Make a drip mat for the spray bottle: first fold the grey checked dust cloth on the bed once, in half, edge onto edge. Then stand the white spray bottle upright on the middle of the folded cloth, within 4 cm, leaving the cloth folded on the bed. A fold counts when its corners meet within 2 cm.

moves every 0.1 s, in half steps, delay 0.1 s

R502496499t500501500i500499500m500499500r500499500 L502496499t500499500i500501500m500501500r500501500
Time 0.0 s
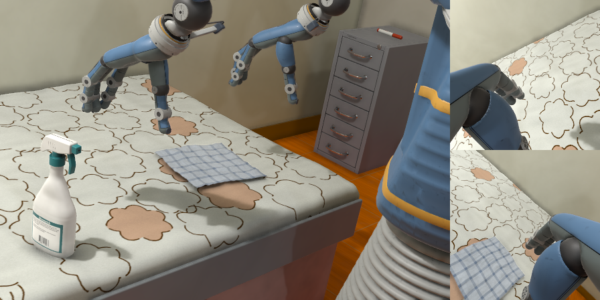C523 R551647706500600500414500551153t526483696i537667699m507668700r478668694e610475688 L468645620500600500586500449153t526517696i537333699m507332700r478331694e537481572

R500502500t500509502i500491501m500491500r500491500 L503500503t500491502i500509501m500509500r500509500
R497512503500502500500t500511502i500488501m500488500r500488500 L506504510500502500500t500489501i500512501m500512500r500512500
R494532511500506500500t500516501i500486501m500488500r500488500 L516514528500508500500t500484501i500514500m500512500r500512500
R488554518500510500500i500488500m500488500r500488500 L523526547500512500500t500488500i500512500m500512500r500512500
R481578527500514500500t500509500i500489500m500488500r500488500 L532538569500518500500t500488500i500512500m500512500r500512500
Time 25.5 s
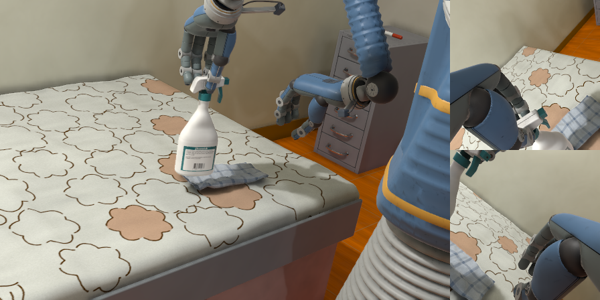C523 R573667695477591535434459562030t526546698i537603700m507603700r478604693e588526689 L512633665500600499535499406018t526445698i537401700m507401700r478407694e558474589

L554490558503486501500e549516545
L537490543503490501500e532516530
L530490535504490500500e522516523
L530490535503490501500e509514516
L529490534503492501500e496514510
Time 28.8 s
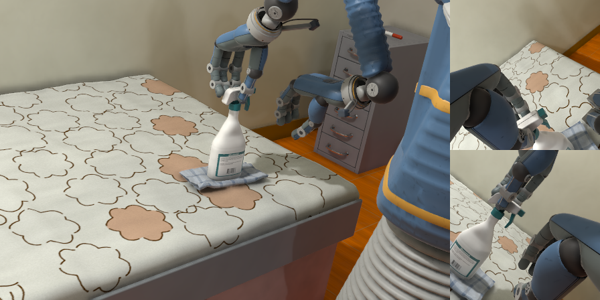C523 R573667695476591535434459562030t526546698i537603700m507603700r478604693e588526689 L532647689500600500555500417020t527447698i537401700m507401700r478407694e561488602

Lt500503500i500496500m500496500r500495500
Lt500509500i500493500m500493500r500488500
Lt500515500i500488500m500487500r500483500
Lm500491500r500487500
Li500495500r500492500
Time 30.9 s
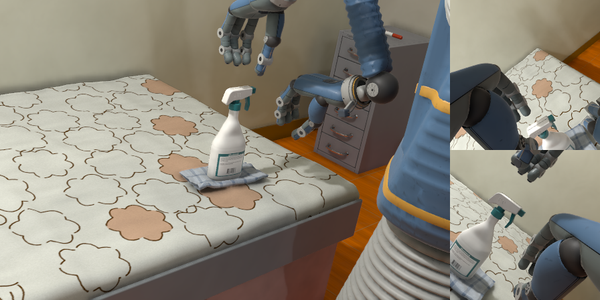C523 R573667695477591535434459562030t526546698i537603700m507603700r478604693e589526689 L538622681499600501555501417050t526463698i537387700m507387700r478386694e563468587

hold
hold
hold
hold
hold
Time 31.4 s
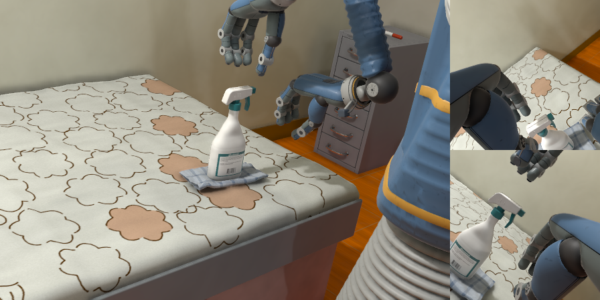C523 R573667695477591535434459562030t526546698i537603700m507603700r478604693e588526689 L538622681500600500555500417050t526463698i537387700m507387700r478386694e565467587

hold
hold
hold
hold
hold
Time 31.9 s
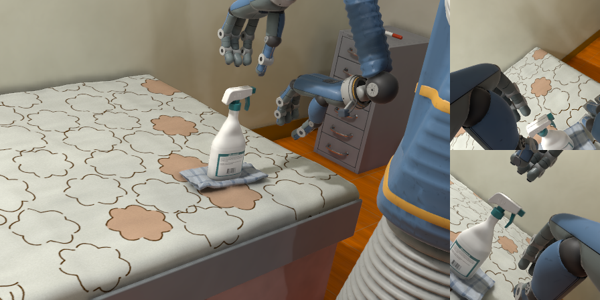C523 R573667695477591535434459562030t526546698i537603700m507603700r478604693e588526689 L538622681500600500555500417050t526463698i537387700m507387700r478386694e565467587

hold
hold
hold
hold
hold
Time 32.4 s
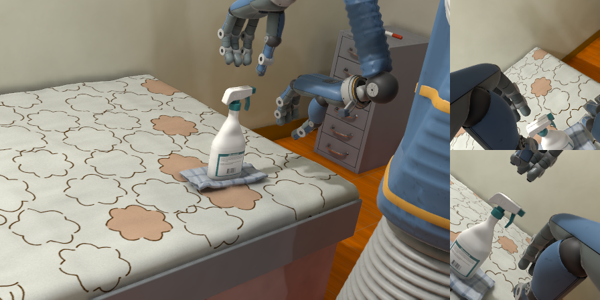C523 R573667695477591535434459562030t526546698i537603700m507603700r478604693e588526689 L538622681500600500555500417050t526463698i537387700m507387700r478386694e565467587

done
